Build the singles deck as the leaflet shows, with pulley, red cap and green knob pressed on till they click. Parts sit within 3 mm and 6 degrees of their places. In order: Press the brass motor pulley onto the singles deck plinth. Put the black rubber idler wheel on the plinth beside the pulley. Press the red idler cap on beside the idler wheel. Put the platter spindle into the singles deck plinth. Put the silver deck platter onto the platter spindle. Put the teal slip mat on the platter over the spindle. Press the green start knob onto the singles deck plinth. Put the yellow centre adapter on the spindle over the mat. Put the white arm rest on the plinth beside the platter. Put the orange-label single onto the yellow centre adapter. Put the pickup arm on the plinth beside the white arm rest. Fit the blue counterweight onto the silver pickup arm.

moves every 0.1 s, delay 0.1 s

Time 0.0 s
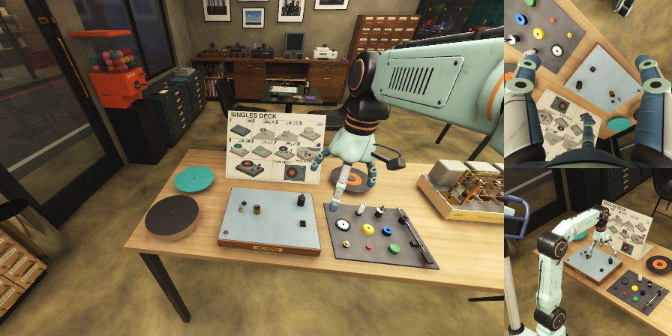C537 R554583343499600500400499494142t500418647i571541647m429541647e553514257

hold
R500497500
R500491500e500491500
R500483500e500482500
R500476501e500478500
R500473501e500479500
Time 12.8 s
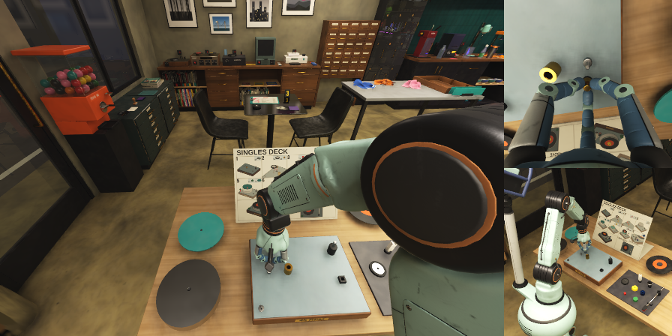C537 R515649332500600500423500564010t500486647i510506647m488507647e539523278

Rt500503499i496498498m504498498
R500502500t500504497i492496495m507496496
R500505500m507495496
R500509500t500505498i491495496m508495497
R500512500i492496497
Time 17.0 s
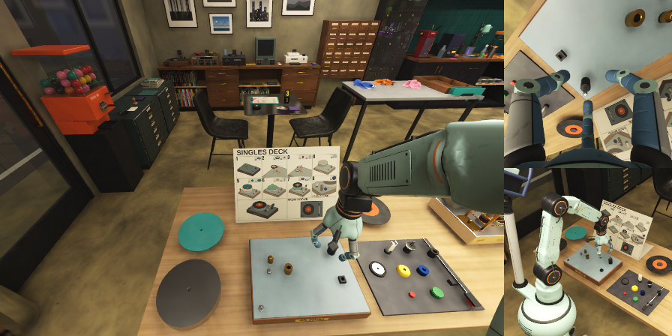C537 R565630331499600500464500593062t500461647i534519647m466519647e555515263

R563486500500519498500
R563492499500521498500
R555503499500519499500
R544513499500516499500
R532521500500510499500
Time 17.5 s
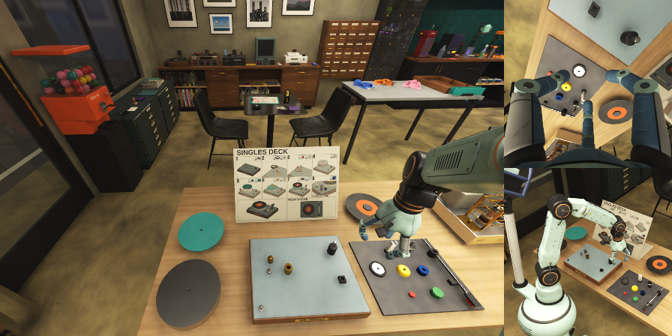C537 R595628330499600500497500600062t500461647i534519647m466520647e563517267

R523527500
R516530500
R510531500500500499500
R506533500
R504534500
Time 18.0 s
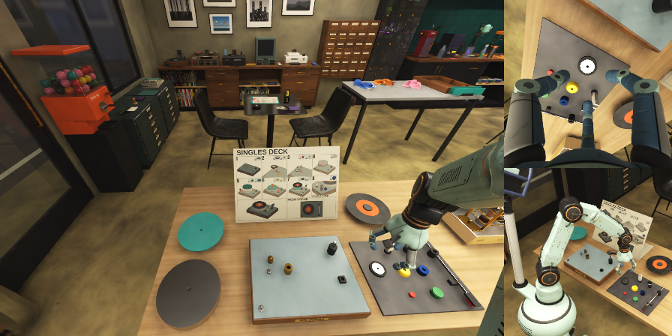C537 R604646330500600500501500600062t500461647i534519647m466520647e570523277

R502531500
R500526500
R499516499
R500506499
R500501500
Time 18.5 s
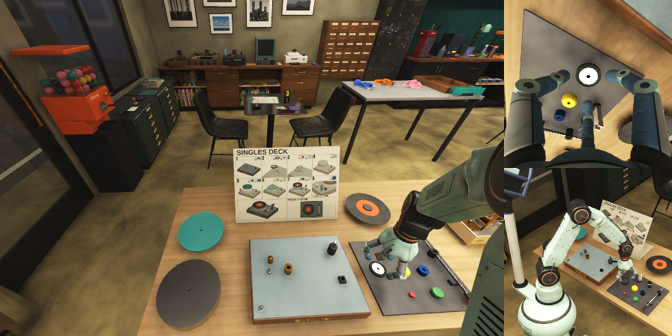C537 R604655330500600500501500600062t500461647i534519647m466520647e574527282

hold
hold
hold
R500509500
R499518501
R499521501499500501500
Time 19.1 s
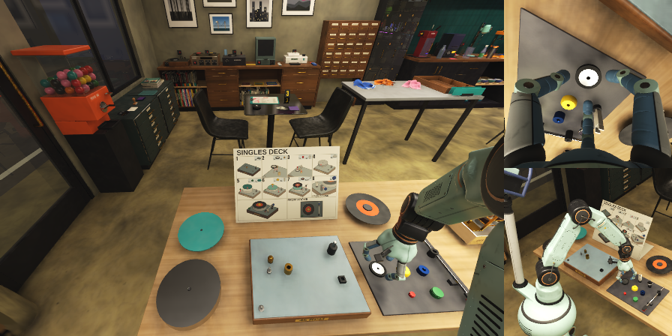C537 R604659330500600500501500600062t500461647i534519647m466520647e575529285

R500518501t500506500i496498500m505497500
R500510500
R500504499t500506500i496498500m505497500
R499503499500500500500t500506500i496497500m504498500
Rt500506500i496497500m504498500
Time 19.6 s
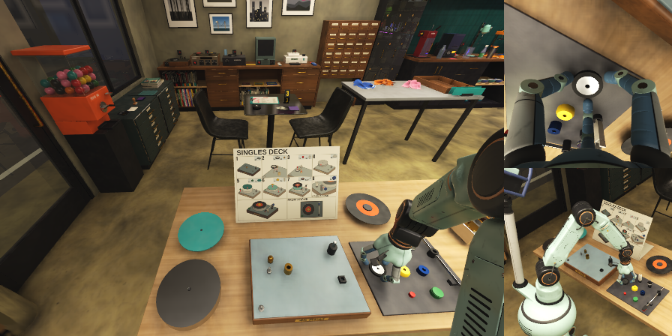C537 R604664331500600500501500600052t500468647i530518647m470517647e576532288

Rt500506500i496497500m504498500
Rt500506499i496497500m504498500
Rt500502499i499500500m500499500
Rt500504498i495497498m505497498
Rt500505498i494497498m506497498
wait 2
R500490500
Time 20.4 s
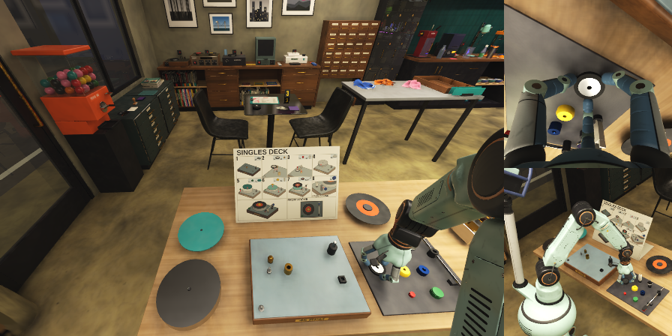C537 R604664331500600500501500600046t500472646i527516646m472516646e576532288

R499477499
R493470498
R485471496
R471476493
R458482489
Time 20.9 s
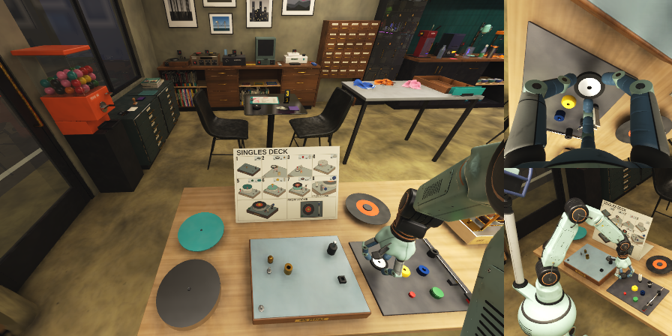C537 R597651329500600500501500600046t500472646i527516646m472517646e569524278

R449487486
R443490485
R440492486
R440492489
R440492493
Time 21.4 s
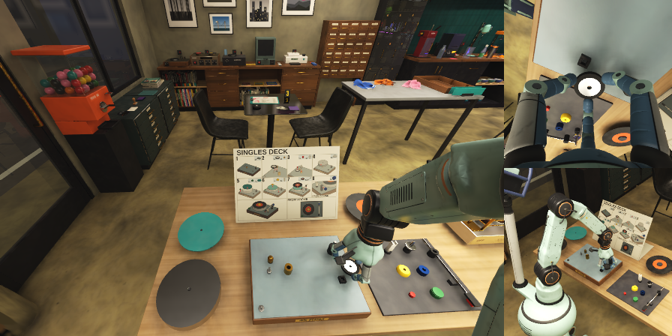C537 R567645321500600500501500600046t500472646i527516646m472517646e556517267

R438492495
R438492499
R438492502500500501500
R438492505
R440493507
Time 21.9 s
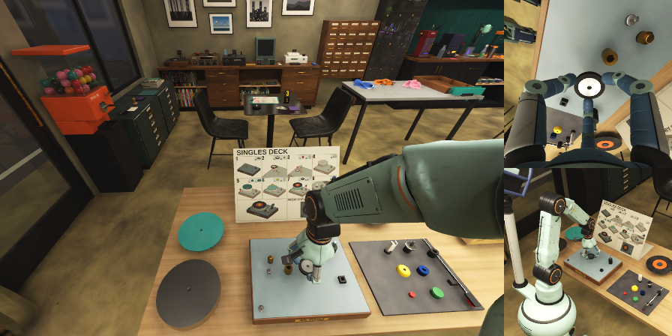C537 R534641321501600500501500600046t500472646i527516646m472517646e548515263

R447497507
R456502505
R471510504
R484516502
R493512501
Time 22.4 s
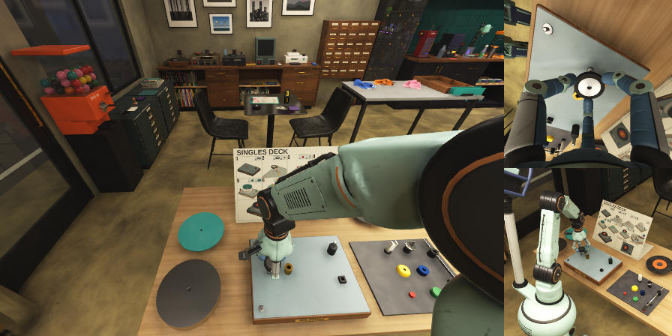C537 R514643323500600499501501600046t500472646i527516646m472517646e541519270

hold
hold
R501500500
hold
hold
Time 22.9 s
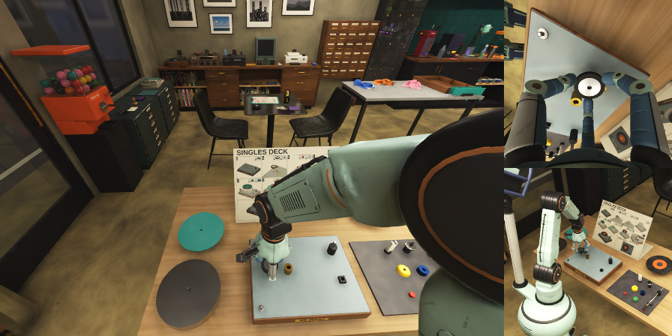C537 R514644323499600500501500600046t500472646i527516646m472517646e541519270

hold
R500506499
R500512498
R500515499
R500514500
R500509500
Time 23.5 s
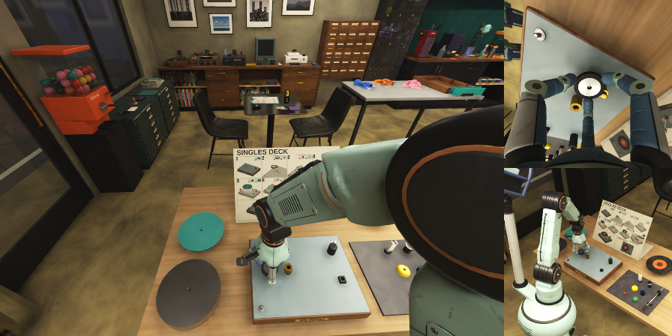C537 R514649323499600499501501600046t500472646i527516646m472517646e539521274

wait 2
R500501500t500503499i496497499m504498499
R500502500t500501500i499499500m501499500
Rt500499500i501501500m499501500
R500499500t500497500i503502500m497502500
R500486500t500495500i504502500m496502500
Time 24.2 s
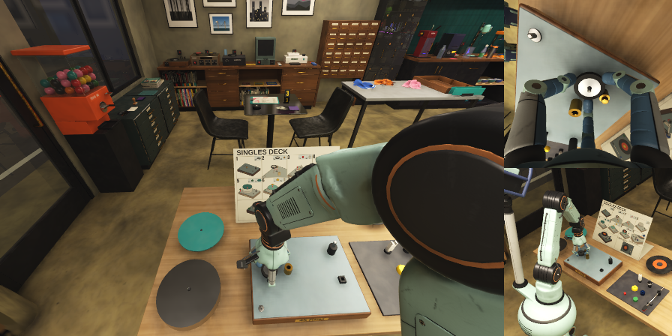C537 R514651323499600500501500600049t500470647i529517646m471518646e539521274

R502474500t500502500i499499500m501499500
R514475498500498500500t500507499i493496499m506496499
R530482497500496500500t500505500i497498500m503498500
R546492495500494500500t500505500i491494500m509494500
R557498494500492500500t500504501i492495501m509495501
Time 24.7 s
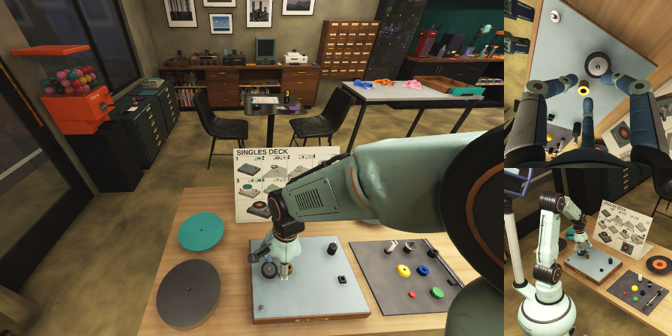C537 R526641321499600500495500600041t500474646i526515646m474515646e546516265

R562501493500491499500t500505500i497498500
R565502493500490499500i496498500m504498500
R566502493500490499500t500504499i496498499m503498499
R566502493500491499500t500505498i493496498m504497498
R565501493500491499500t500499500i499500500m500499500
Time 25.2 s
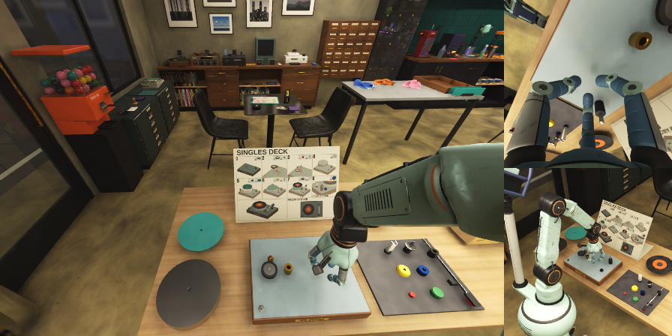C537 R560641318498600500478499598023t500481646i517510646m483510646e554514260

R566501493500491499500t500498501
R566502493499491498500i502501501m498501501
R567503492499491498500
R566502493500491499500
R564503493500491499500
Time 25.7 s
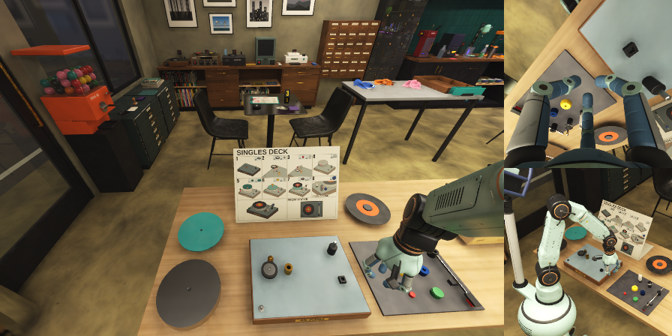C537 R595642314499600500462499592026t500479647i518510646m482510646e564516265

R559506493500490499500
R550511495500491499500
R536518496500494498500
R522525498
R510527500500500499500
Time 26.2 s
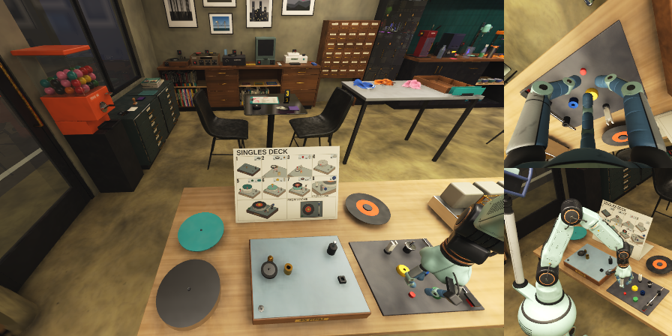C537 R618650311500600500450500587026t500479647i518510646m482510646e577522272

R503524500
R500515499
R500505500
hold
hold
R500500500
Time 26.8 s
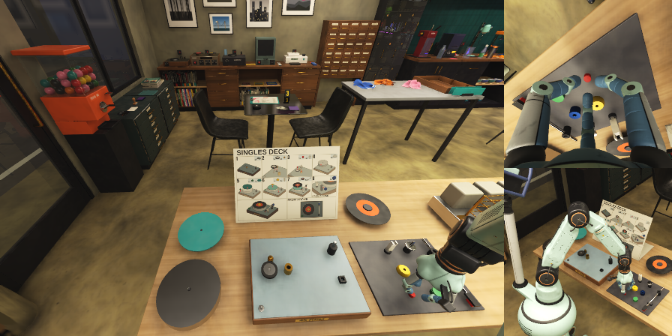C537 R619656311500600500451500587026t500479647i518510646m482510646e580525276

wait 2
R501508500
R501516501499500500500
R501518501
R501515500t500506500i496498500m504498500
R500509500
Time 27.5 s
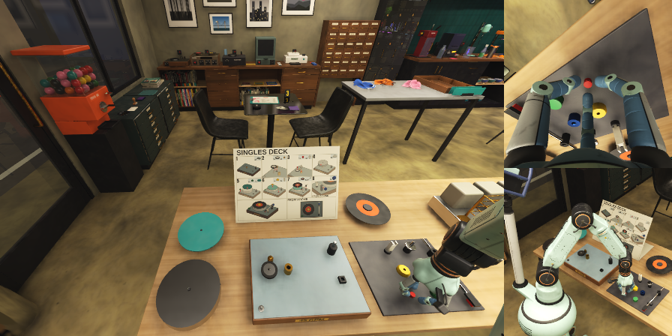C537 R620663311500600499451501587024t500480647i517510646m482510646e584529279

R500504500t500506500i496498500m504498500
Rt500505500i496498500m504498500
Rt500505500i496498500m504498500
Rt500505500i496497500m504498500
Rt500501500i500499500m504498500
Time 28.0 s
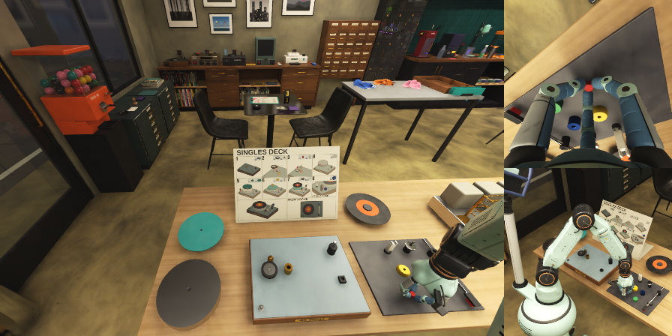C537 R620663311500600499451501587012t500488647i512508647m487507647e584529280

Rt500503498i496498498m504498498
Rt500506496i492495495m507496495
Rt500507496i491495495m507496495
Rm507496496
hold
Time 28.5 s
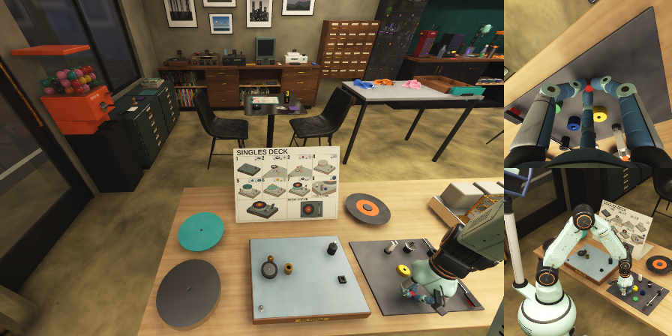C537 R620664311500600499451501587009t500489646i512507646m488506646e584529280

hold
R499488500
R498476500
R492470501
R484473502
R469477504
